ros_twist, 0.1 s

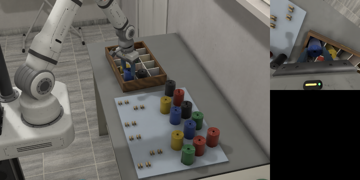R 475 289 874, 6 4 -100, -54 84 0, 49. Base. Camera 178 -1071 1804, 19 78 -60, 97 -24 -1

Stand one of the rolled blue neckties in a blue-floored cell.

twist: {linear: {x: -0.006, y: 0.003, z: -0.049}, angular: {x: 0.00, y: 0.00, z: 0.00}}
gripper: {position: 0.046}
cmd_vel: {linear: {x: 0.000, y: 0.000}, angular: {z: 0.00}}
